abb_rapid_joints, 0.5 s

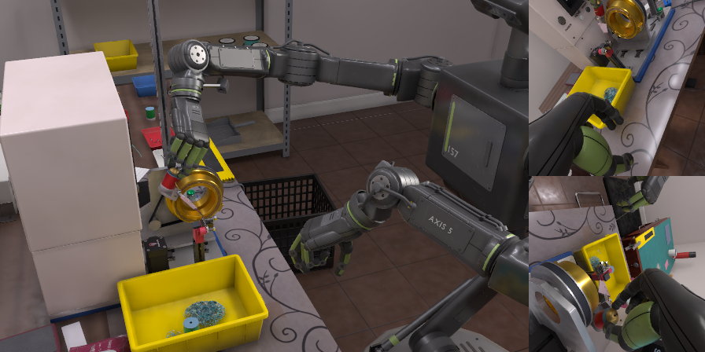R joints 95 30 -76 50 110 -79 -97, 656 -188 233, 51 0 -86, -27 95 -17, 10, tips 15 28 124, 15 64 126, 6 43 75, -10 40 66, -21 39 60. L joints 88 47 -84 119 68 -65 41, 459 91 142, -1 0 -100, -81 58 0, 42, tips 15 -19 125, 24 -76 126, 6 -76 126, -10 -40 66, -21 -39 60. Torso joints 311. Camera 826 804 811, -29 -81 -52, -94 34 0
T_ROB_R: MoveAbsJ [95.3,29.9,-76.1,50.4,110.2,-78.7,-96.9], vmax, fine, tool0;
T_ROB_R: g_MoveTo 10.2;
T_ROB_R: Set_thumb [15.3,28.4,124.2];
T_ROB_R: Set_index [15.1,63.7,126.0];
T_ROB_R: Set_middle [6.3,43.4,74.7];
T_ROB_R: Set_ring [-9.8,40.3,65.6];
T_ROB_R: Set_little [-21.1,39.1,59.7];
T_ROB_L: MoveAbsJ [88.4,46.6,-84.3,118.7,68.2,-65.2,40.9], vmax, fine, tool0;
T_ROB_L: g_MoveTo 42.2;
T_ROB_L: Set_thumb [14.8,-18.5,124.8];
T_ROB_L: Set_index [23.7,-75.6,125.6];
T_ROB_L: Set_middle [6.4,-75.8,125.8];
T_ROB_L: Set_ring [-9.7,-40.3,66.1];
T_ROB_L: Set_little [-21.0,-38.9,59.6];
Set_torso [311.2];

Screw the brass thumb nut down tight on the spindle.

T_ROB_R: MoveAbsJ [91.3,43.7,-78.7,75.9,100.3,-49.3,-51.6], vmax, fine, tool0;
T_ROB_R: g_MoveTo 0.0;
T_ROB_R: Set_thumb [15.9,39.2,121.6];
T_ROB_R: Set_index [17.3,49.7,121.7];
T_ROB_R: Set_middle [6.3,43.4,71.8];
T_ROB_R: Set_ring [-9.8,40.3,63.2];
T_ROB_R: Set_little [-21.1,39.1,57.7];
T_ROB_L: MoveAbsJ [88.3,46.6,-84.4,118.7,68.0,-65.1,40.9], vmax, fine, tool0;
T_ROB_L: Set_thumb [14.8,-18.0,124.8];
T_ROB_L: Set_index [23.7,-75.7,125.5];
T_ROB_L: Set_ring [-9.7,-40.4,65.5];
T_ROB_L: Set_little [-21.1,-38.6,59.7];
Set_torso [312.4];
